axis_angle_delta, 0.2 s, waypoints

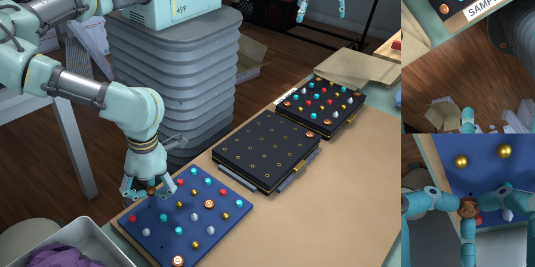R 380 -411 76, 0 0 -100, 73 -68 0, 21, tips 0 -19 132, 17 9 132, -16 9 132. L 342 294 305, 0 0 -100, 0 -100 0, 142, tips 0 82 147, 71 -41 147, -71 -41 147. Base. Camera 796 -679 661, -53 55 -64, 72 70 1

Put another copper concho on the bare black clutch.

right position: 0.2 6.1 2.1; rotation: 0.00 0.01 1.00 10.1; gripper: 0.6; thumb: 0.0 0.3 -0.1; index: -0.3 -0.2 -0.2; middle: 0.3 -0.1 -0.1
left position: 0.0 0.0 0.0; rotation: -0.77 -0.63 0.08 0.1
base: 0.0 0.0 0.0
